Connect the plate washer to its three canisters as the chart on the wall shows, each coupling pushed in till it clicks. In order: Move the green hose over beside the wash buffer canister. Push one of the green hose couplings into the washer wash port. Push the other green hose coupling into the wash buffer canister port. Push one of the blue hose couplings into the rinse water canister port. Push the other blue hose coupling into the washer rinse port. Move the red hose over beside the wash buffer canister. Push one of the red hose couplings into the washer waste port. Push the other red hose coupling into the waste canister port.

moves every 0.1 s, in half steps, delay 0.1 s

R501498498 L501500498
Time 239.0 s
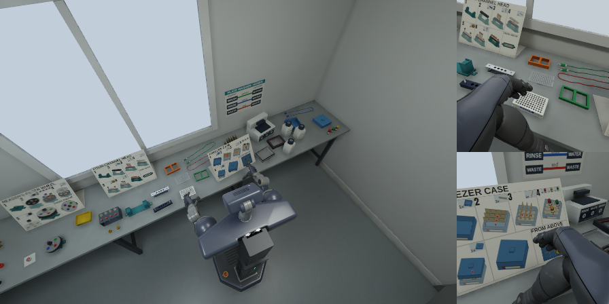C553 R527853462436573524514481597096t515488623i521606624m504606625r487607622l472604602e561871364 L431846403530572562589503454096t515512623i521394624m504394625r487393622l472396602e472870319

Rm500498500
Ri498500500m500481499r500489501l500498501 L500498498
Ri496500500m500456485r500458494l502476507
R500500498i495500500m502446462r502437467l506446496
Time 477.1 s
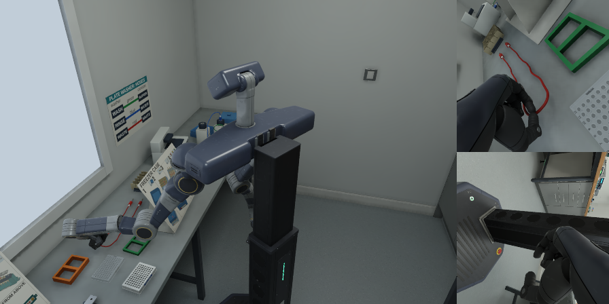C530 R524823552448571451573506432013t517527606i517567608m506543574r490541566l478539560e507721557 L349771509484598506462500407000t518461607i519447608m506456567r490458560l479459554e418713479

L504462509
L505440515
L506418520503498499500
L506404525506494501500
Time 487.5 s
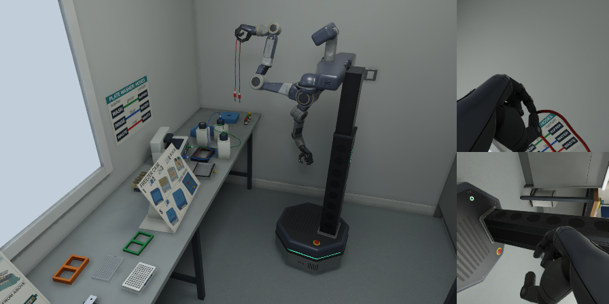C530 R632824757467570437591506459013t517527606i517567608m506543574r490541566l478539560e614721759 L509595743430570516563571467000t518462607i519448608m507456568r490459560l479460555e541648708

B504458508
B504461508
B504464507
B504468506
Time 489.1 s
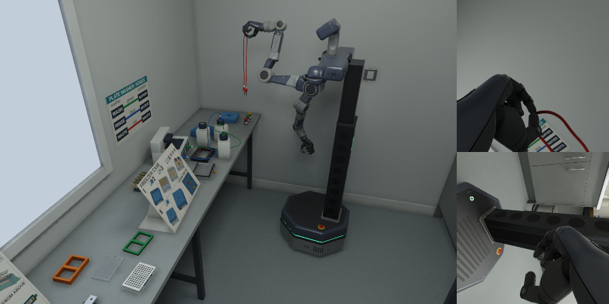C530 R643824795471571435593506465013t517527606i517567608m506543574r490541566l478539560e625721793 L521595774429570512565571471000t518462607i519448608m507456568r490459560l479460555e555648738

hold
hold
hold
hold
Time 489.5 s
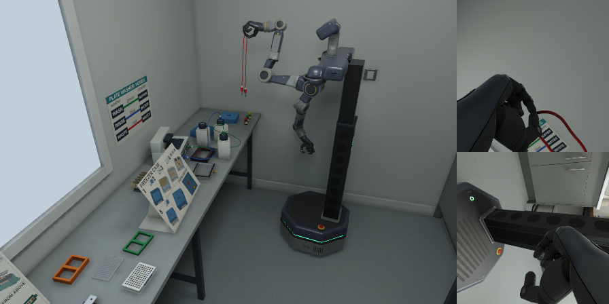C530 R643824795471570435593506465013t517527606i517567608m506543574r490541566l478539560e625721793 L521595774429570512565571471000t518462607i519448608m507456568r490459560l479460555e555648738

hold
hold
hold
hold
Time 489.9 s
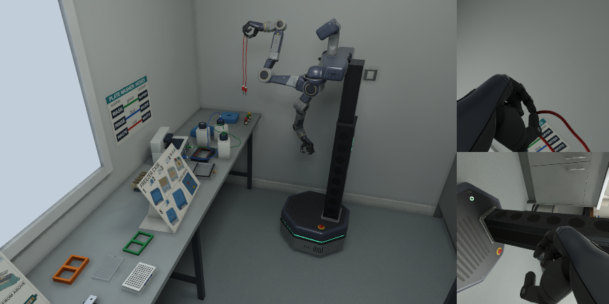C530 R643824795471570435593506465013t517527606i517567608m506543574r490541566l478539560e625721793 L521595774429570512565571471000t518462607i519448608m507456568r490459560l479460555e555648738

hold
hold
hold
hold
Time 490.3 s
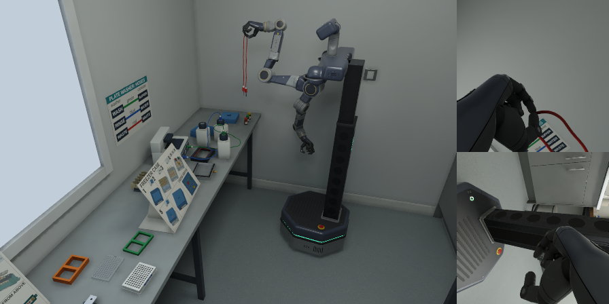C530 R643824795471570435593506465013t517527606i517567608m506543574r490541566l478539560e625721793 L521595774429570512565571471000t518462607i519448608m507456568r490459560l479460555e555648738

hold
hold
hold
hold
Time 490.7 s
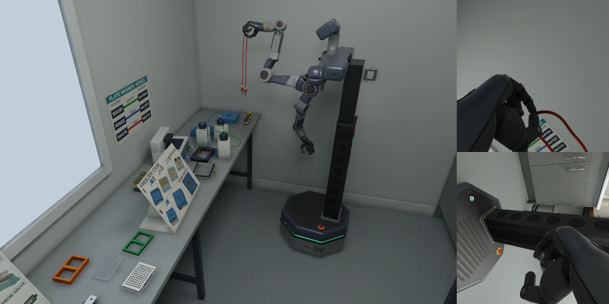C530 R643824795471570435593506465013t517527606i517567608m506543574r490541566l478539560e625721794 L521595774429570512565571471000t518462607i519448608m507456568r490459560l479460555e555648738

hold
hold
hold
hold
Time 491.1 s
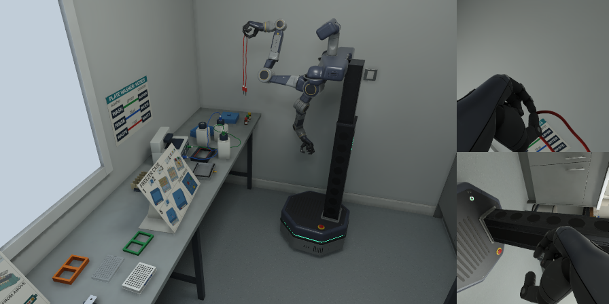C530 R643824795471570435593506465013t517527606i517567608m506543574r490541566l478539560e625721793 L521595774429570512565571471000t518462607i519448608m507456568r490459560l479460555e555648738

hold
hold
hold
hold
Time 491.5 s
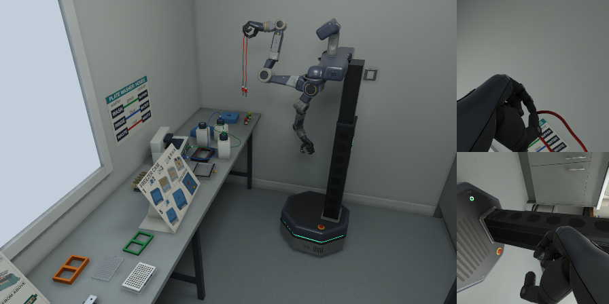C530 R643824795471570435593506465013t517527606i517567608m506543574r490541566l478539560e625721793 L521595774429570512565571471000t518462607i519448608m507456568r490459560l479460555e555648738

hold
hold
hold
hold
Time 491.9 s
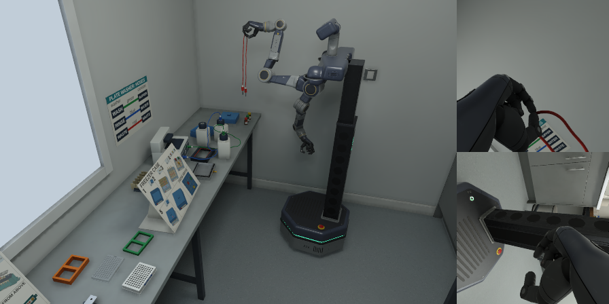C530 R643824795471570435593506465013t517527606i517567608m506543574r490541566l478539560e625721793 L521595774429570512565571471000t518462607i519448608m507456568r490459560l479460555e555648738

hold
hold
hold
hold
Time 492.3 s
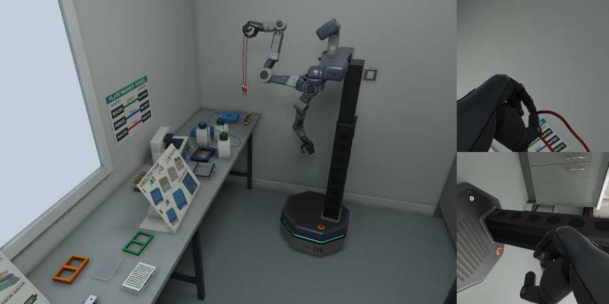C530 R643824795471570435593506465013t517527606i517567608m506543574r490541566l478539560e625721793 L521595774429570512565571471000t518462607i519448608m507456568r490459560l479460555e555648738

hold
hold
hold
hold
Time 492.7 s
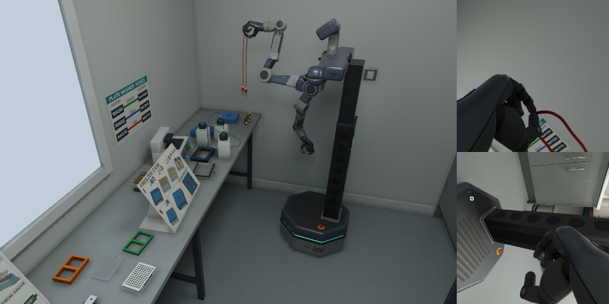C530 R643824795471570435593506465013t517527606i517567608m506543574r490541566l478539560e625721793 L521595774429570512565571471000t518462607i519448608m507456568r490459560l479460555e555648738

hold
hold
hold
hold
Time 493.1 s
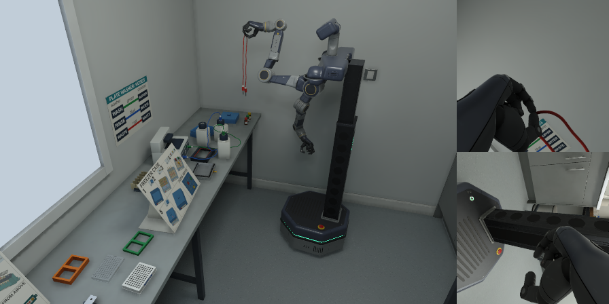C530 R643824795471570435593506465013t517527606i517567608m506543574r490541566l478539560e625721793 L521595774429570512565571471000t518462607i519448608m507456568r490459560l479460555e555648738

hold
hold
hold
hold
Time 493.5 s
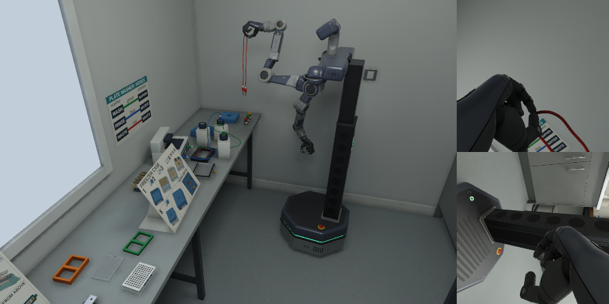C530 R643824795471570435593506465013t517527606i517567608m506543574r490541566l478539560e625721793 L521595774429570512565571471000t518462607i519448608m507456568r490459560l479460555e555648738

hold
hold
hold
hold
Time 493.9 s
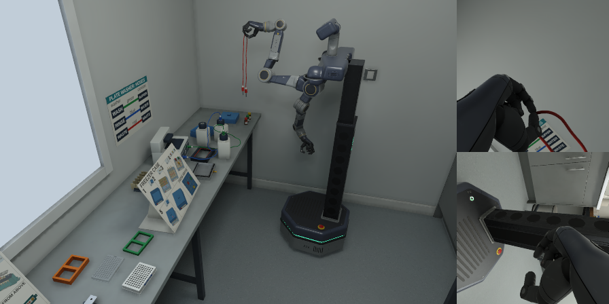C530 R643824795471570435593506465013t517527606i517567608m506543574r490541566l478539560e625721793 L521595774429570512565571471000t518462607i519448608m507456568r490459560l479460555e555648738

hold
hold
hold
hold
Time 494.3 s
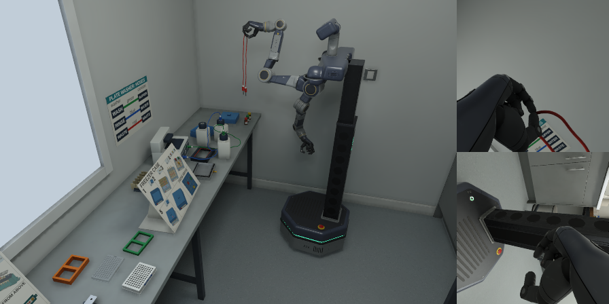C530 R643824795471570435593506465013t517527606i517567608m506543574r490541566l478539560e625721793 L521595774429570512565571471000t518462607i519448608m507456568r490459560l479460555e555648738

hold
hold
hold
hold
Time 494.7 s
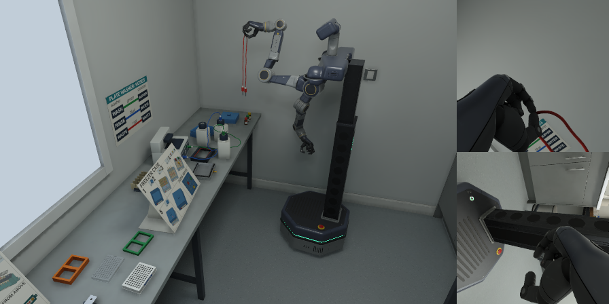C530 R643824795471570435593506465013t517527606i517567608m506543574r490541566l478539560e625721793 L521595774429570512565571471000t518462607i519448608m507456568r490459560l479460555e555648738

hold
hold
hold
hold
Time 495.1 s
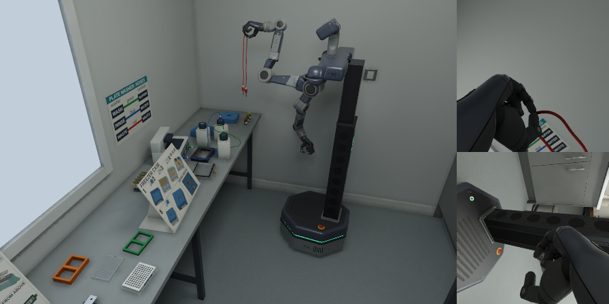C530 R643824795471570435593506465013t517527606i517567608m506543574r490541566l478539560e625721793 L521595774429570512565571471000t518462607i519448608m507456568r490459560l479460555e555648738

hold
hold
hold
hold
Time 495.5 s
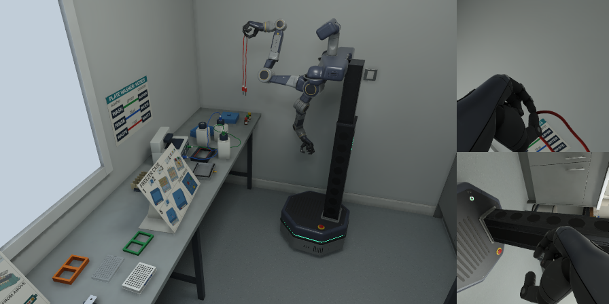C530 R643824795471570435593506465013t517527606i517567608m506543574r490541566l478539560e625721793 L521595774429570512565571471000t518462607i519448608m507456568r490459560l479460555e555648738

hold
hold
hold
hold
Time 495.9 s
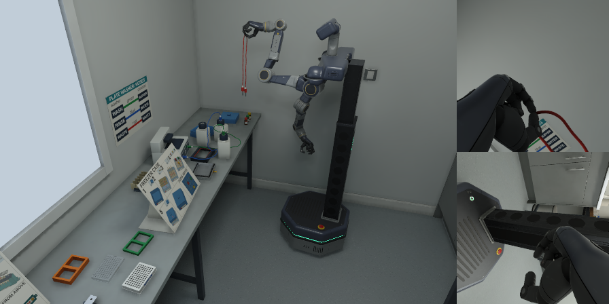C530 R643824795471570435593506465013t517527606i517567608m506543574r490541566l478539560e625721793 L521595774429570512565571471000t518462607i519448608m507456568r490459560l479460555e555648738

hold
hold
hold
hold
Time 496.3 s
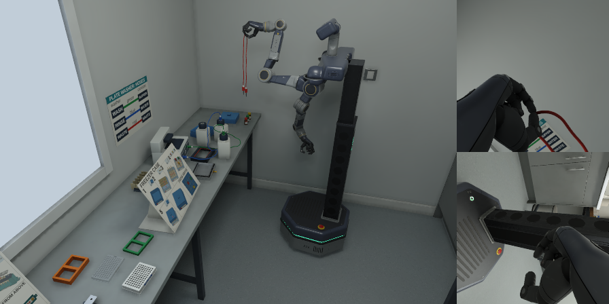C530 R643824795471570435593506465013t517527606i517567608m506543574r490541566l478539560e625721793 L521595774429570512565571471000t518462607i519448608m507456568r490459560l479460555e555648738

hold
hold
hold
hold
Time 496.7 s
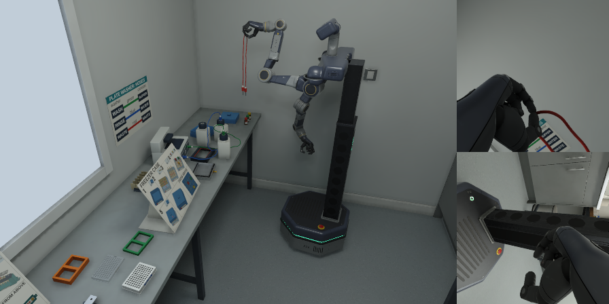C530 R643824795471570435593506465013t517527606i517567608m506543574r490541566l478539560e625721793 L521595774429570512565571471000t518462607i519448608m507456568r490459560l479460555e555648738

hold
hold
hold
hold
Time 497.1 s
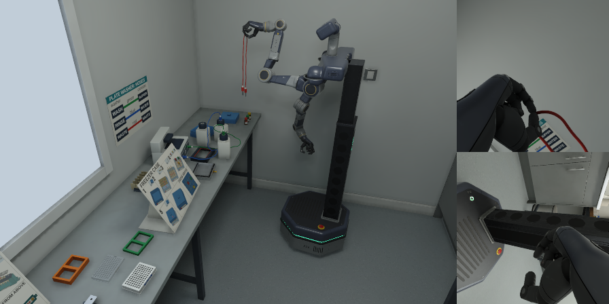C530 R643824795471570435593506465013t517527606i517567608m506543574r490541566l478539560e625721793 L521595774429570512565571471000t518462607i519448608m507456568r490459560l479460555e555648738

hold
hold
hold
hold
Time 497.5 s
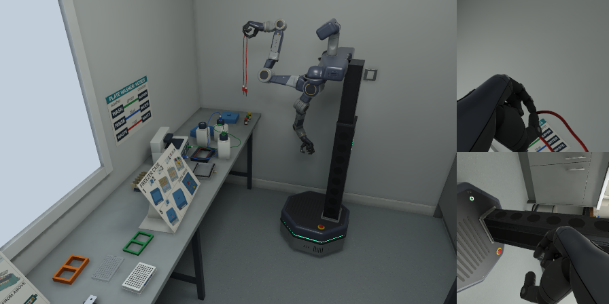C530 R643824795471570435593506465013t517527606i517567608m506543574r490541566l478539560e625721793 L521595774429570512565571471000t518462607i519448608m507456568r490459560l479460555e555648738

hold
hold
L502502501
L500504507
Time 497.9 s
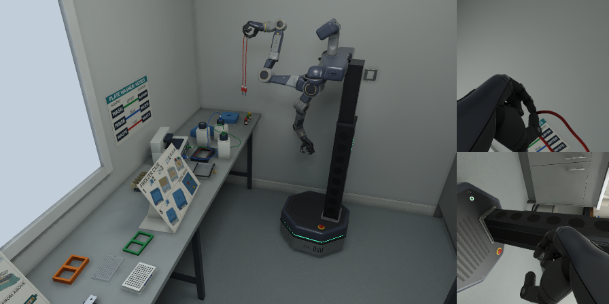C530 R643824795471570435593506465013t517527606i517567608m506543574r490541566l478539560e625721793 L521595774429570512565571471000t518462607i519448608m507456568r490459560l479460555e555648738

L497510517
L493516526
L490524536500502500500
L486530545500506500500
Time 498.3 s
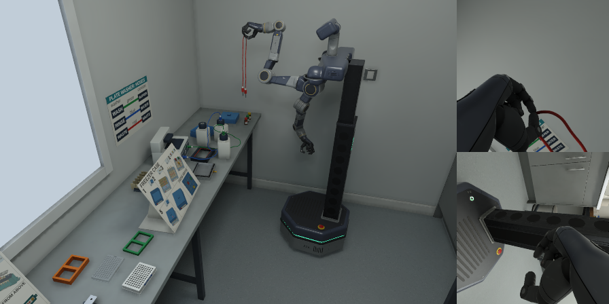C530 R643824795471570435593506465013t517527606i517567608m506543574r490541566l478539560e625721793 L519597778429570512565570471000t518462607i519448608m507456568r490459560l479460555e555651739

L482536555500510500500
L480542563500514500500
L478546569500518500500
L476548572500520500500
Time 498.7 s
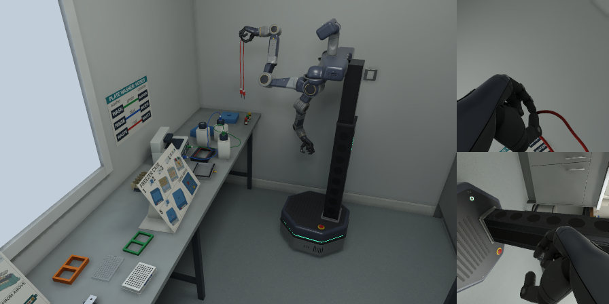C530 R643824795471570435593506465013t517527606i517567608m506543574r490541566l478539560e625721793 L515605790431570517563570466000t518462607i519448608m507456568r490459560l479460555e556658742

L476552572500520500500
L476554570498522499500
L477556568499524497500
L479560565501524498500
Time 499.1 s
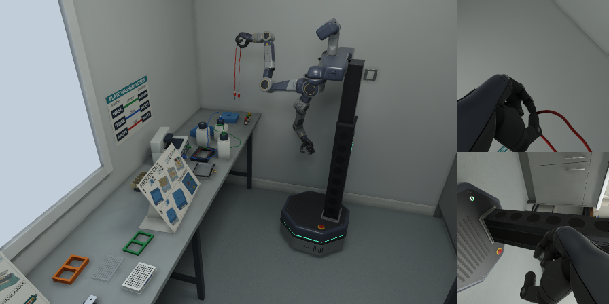C530 R643824795471570435593506465013t517527606i517567608m506543574r490541566l478539560e625721793 L509617807435571526557569456000t518462607i519448608m507456568r490459560l479460555e558666743

L480564563500524500500
L479566560500524500500t500495497
L482572555500524500500
L484576549501524498500
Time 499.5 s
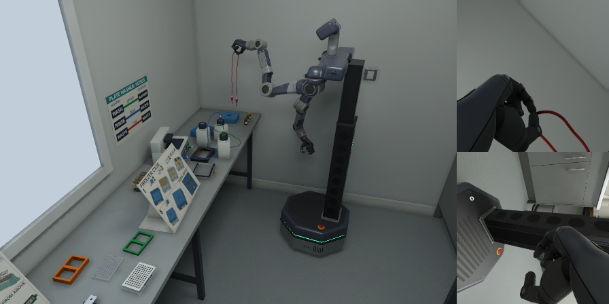C530 R643824795471570435593506465013t517527606i517567608m506543574r490541566l478539560e625721793 L505630821440572536550568447000t518462607i519448608m507456568r490459560l479460555e560674743

L485576543501522498500i500504498m500500499r500500499l500500499
L486574538500520500500t500494497r500499499
L490570531500518500500t500495497m500500498r500499498l500499499
L493566526500514500500t500496498i500503499m500500499r500500499
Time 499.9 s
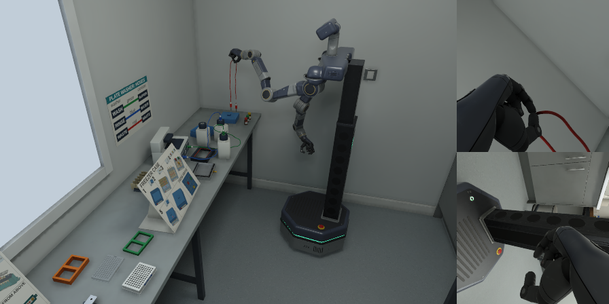C530 R643824795471570435593506465013t517527606i517567608m506543574r490541566l478539560e625721793 L501649833449573546540567438000t518462607i519448608m507456567r490459559l478460554e561682741

L496560518500510500500m500500501r500500501
L498554511500508500500l501501501
L501546503500508500500r500500501
L501540498500506500500
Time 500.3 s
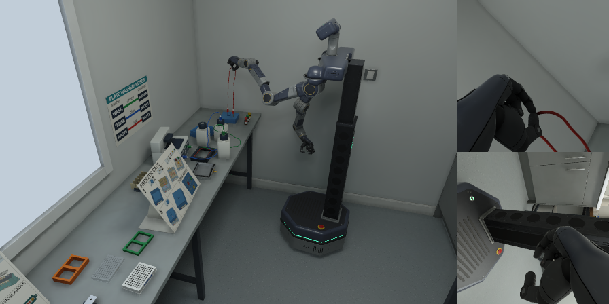C530 R643824795471570435593506465013t517527606i517567608m506543574r490541566l478539560e625721793 L499661838453573550535567435000t517462608i519448608m507456567r490458559l478459553e563687739

L500532496
L502524497
L503514499m500500501
L503508499
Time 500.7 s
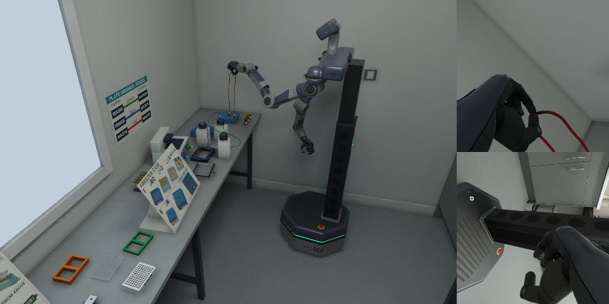C530 R643824795471570435593506465013t517527606i517567608m506543574r490541566l478539560e625721793 L499671838455573552533567434000t517462608i519448608m507456567r490458560l479460554e564691737

Lr500500501
hold
hold
hold
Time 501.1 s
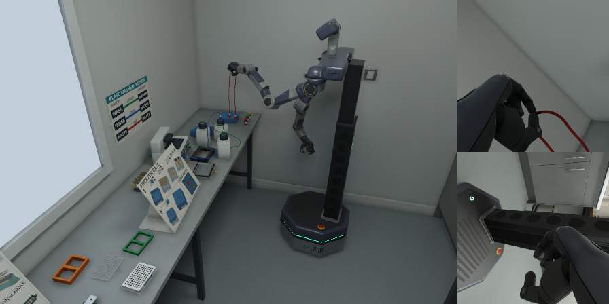C530 R643824795471570435593506465013t517527606i517567608m506543574r490541566l478539560e625721793 L499672839455573551533567433000t517462608i519448608m507456568r490458560l479460554e564692737

hold
hold
hold
hold
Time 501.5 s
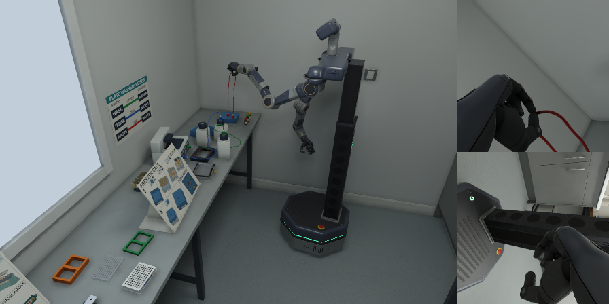C530 R643824795471570435593506465013t517527606i517567608m506543574r490541566l478539560e625721793 L499672839455573551533567433000t517462608i519448608m507456568r490458561l479460554e564692737

hold
hold
hold
hold
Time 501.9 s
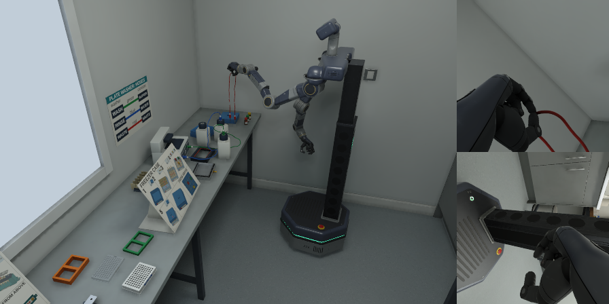C530 R643824795471570435593506465013t517527606i517567608m506543574r490541566l478539560e625721793 L499672839455573551533567433000t517462608i519448608m507456568r490458561l479460554e564692737

hold
hold
hold
hold
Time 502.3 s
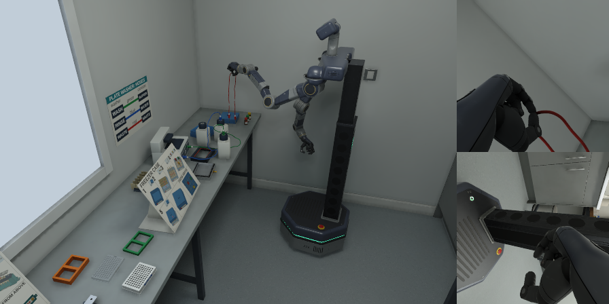C530 R643824795471570435593506465013t517527606i517567608m506543574r490541566l478539560e625721793 L499672839455573551533567433000t517462608i519448608m507456568r490458561l479460554e564692737

hold
hold
hold
hold
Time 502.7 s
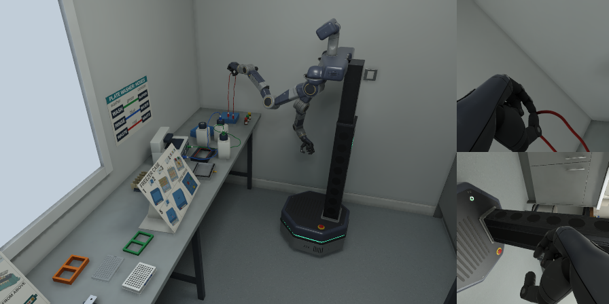C530 R643824795471570435593506465013t517527606i517567608m506543574r490541566l478539560e625721793 L499672839455573551533567433000t517462608i519448608m507456568r490458561l479460554e564692737

hold
hold
hold
hold
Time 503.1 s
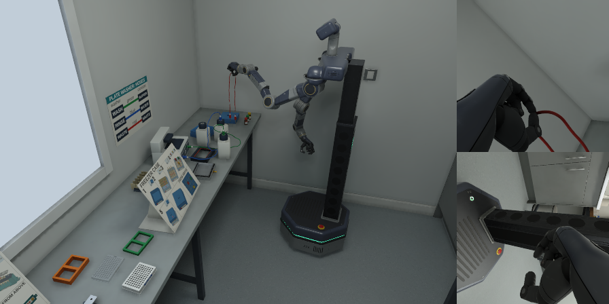C530 R643824795471570435593506465013t517527606i517567608m506543574r490541566l478539560e625721793 L499672839455573551533567433000t517462608i519448608m507456568r490458561l479460554e564692737

hold
hold
hold
hold
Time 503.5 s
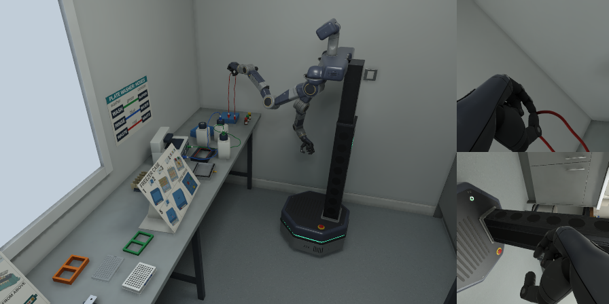C530 R643824795471570435593506465013t517527606i517567608m506543574r490541566l478539560e625721793 L499672839455573551533567433000t517462608i519448608m507456568r490458561l479460554e564692737

hold
hold
hold
hold
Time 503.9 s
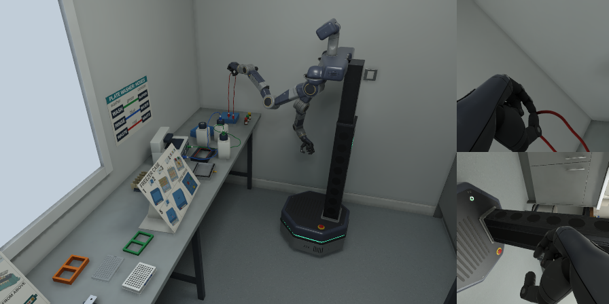C530 R643824795471570435593506465013t517527606i517567608m506543574r490541566l478539560e625721793 L499672839455573551533567433000t517462608i519448608m507456568r490458561l479460554e564692737

hold
hold
hold
hold
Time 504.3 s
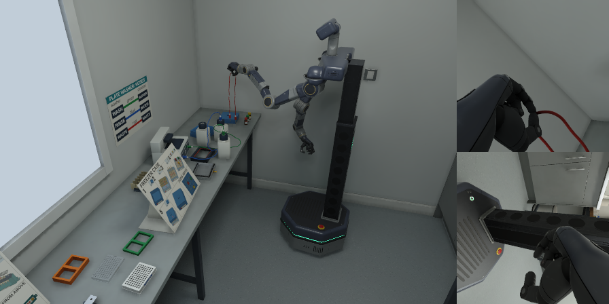C530 R643824795471570435593506465013t517527606i517567608m506543574r490541566l478539560e625721793 L499672839455573551533567433000t517462608i519448608m507456568r490458561l479460554e564692737

hold
hold
hold
hold
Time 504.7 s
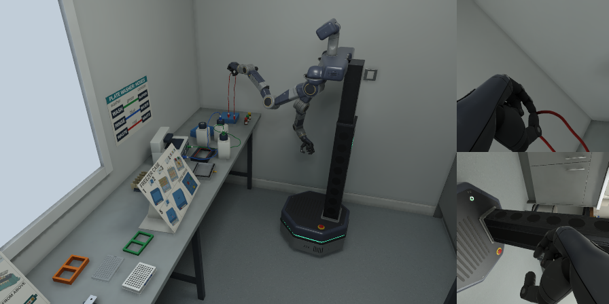C530 R643824795471570435593506465013t517527606i517567608m506543574r490541566l478539560e625721793 L499672839455573551533567433000t517462608i519448608m507456568r490458561l479460554e564692737

hold
hold
hold
hold
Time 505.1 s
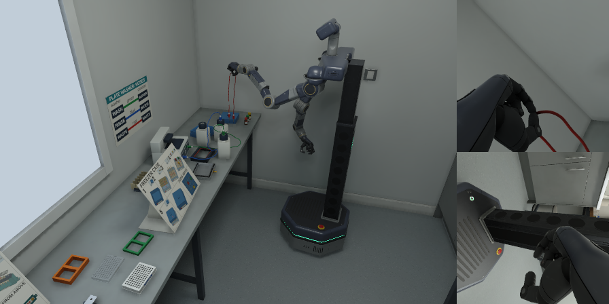C530 R643824795471570435593506465013t517527606i517567608m506543574r490541566l478539560e625721793 L499672839455573551533567433000t517462608i519448608m507456568r490458561l479460554e564692737

hold
hold
hold
hold
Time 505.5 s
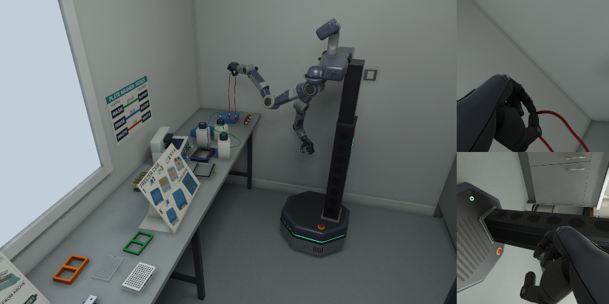C530 R643824795471570435593506465013t517527606i517567608m506543574r490541566l478539560e625721793 L499672839455573551533567433000t517462608i519448608m507456568r490458561l479460554e564692737

hold
hold
hold
hold
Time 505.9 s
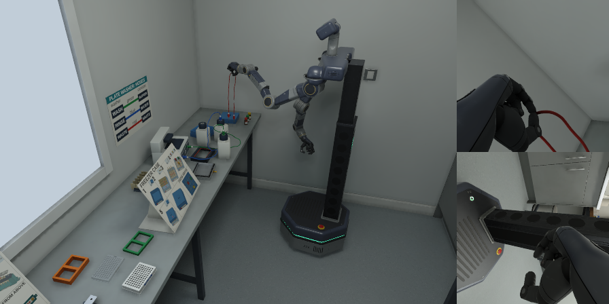C530 R643824795471570435593506465013t517527606i517567608m506543574r490541566l478539560e625721793 L499672839455573551533567433000t517462608i519448608m507456568r490458561l479460554e564692737

hold
hold
hold
L497502493
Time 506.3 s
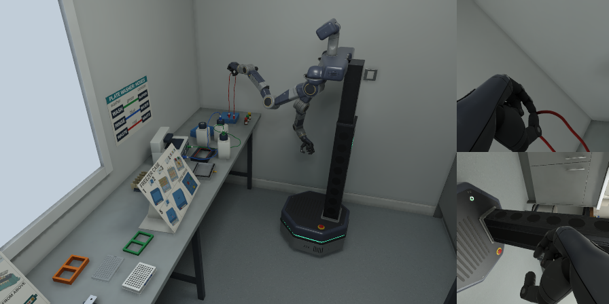C530 R643824795471570435593506465013t517527606i517567608m506543574r490541566l478539560e625721793 L499672839455573551533567433000t517462608i519448608m507456568r490458561l479460554e564692737

L489506491
L478516486
L468524480
L451534472
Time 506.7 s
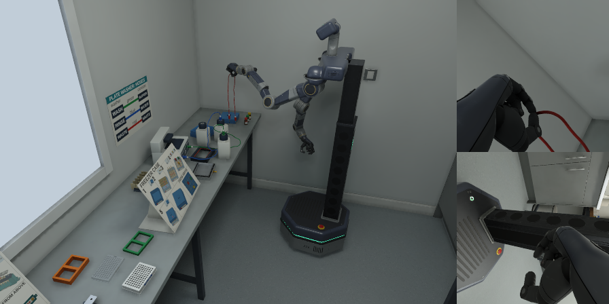C530 R643824795471570435593506465013t517527606i517567608m506543574r490541566l478539560e625721793 L496674837455573552532567433000t517462608i519448608m507456568r490458561l479460554e564692736

L444540465
L455544447
L476548429
L507544417e511554436
